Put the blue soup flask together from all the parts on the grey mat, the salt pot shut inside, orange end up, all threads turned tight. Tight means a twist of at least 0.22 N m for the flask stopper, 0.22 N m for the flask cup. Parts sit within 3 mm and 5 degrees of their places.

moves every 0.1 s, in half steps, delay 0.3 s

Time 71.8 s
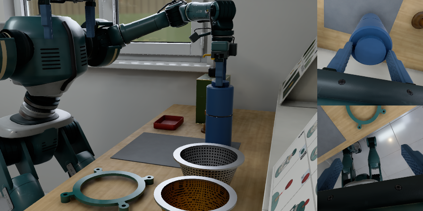C514 R447509457500600500439500421110e376468437 L546548513501600500531500595064e518493584

L500500500500394500500
L500500500500394500500
L500500500500394500500
L500500500500398500500
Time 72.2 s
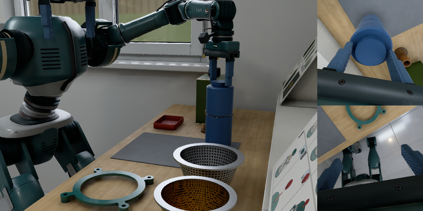C514 R447509457500600500439500421110e376469437 L546548513500600500444500583064e517490583

L500500500498416501500
L500500500498440501500e495488496
L500500500500466500500
hold
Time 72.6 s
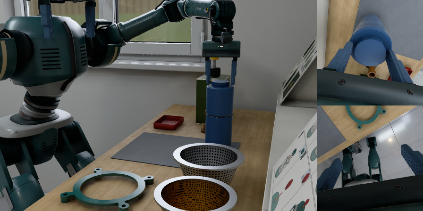C514 R447509457500600500439500421110e376469438 L546548513500600500402500519064e516488582

L500500500
hold
L501500502501500502460
L501504502501500502460
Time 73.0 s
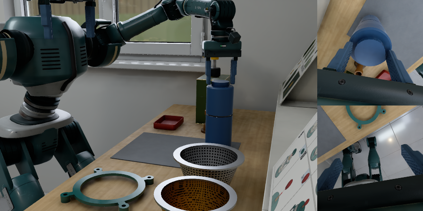C514 R447509457500600500439500421110e376469438 L546548513500600500400500498064e515486582

L498508501500504500460
L500512503500518500460
L501516504502536503490
L501518504502562503490
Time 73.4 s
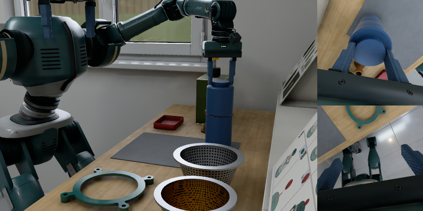C514 R447509457500600500439500421110e376469438 L546548513500600500400500498053e515486582

L501518504501588502490
L501518504501600502500
L501518504501600502500
L501518504501602502500
